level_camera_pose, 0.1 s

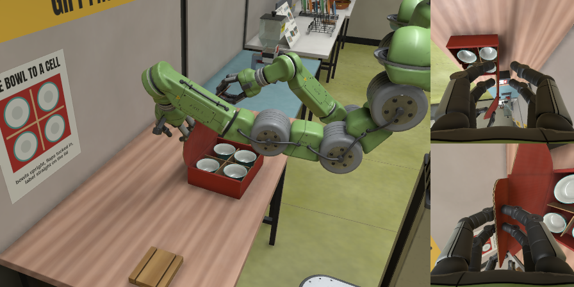R 41 530 1235, -77 53 35, 48 85 -22, 0, tips 19 -9 146, 18 5 145, -18 5 145, -18 -8 147. L -98 576 1040, 12 86 50, -90 -12 42, 26, tips 19 21 147, 18 -21 146, -18 -21 147, -18 21 147. Base. Camera 830, 1 51 86, 100 -3 0
R510633559423553535548585478000t500500500i500500500m500500500r500500500 L475644510512586550410488542026t500500500i500500500m500500500r500500500 B500500500

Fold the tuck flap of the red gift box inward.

R511638558414532540529595487000t500523486i500470481m500471481r500536476 Li500501500
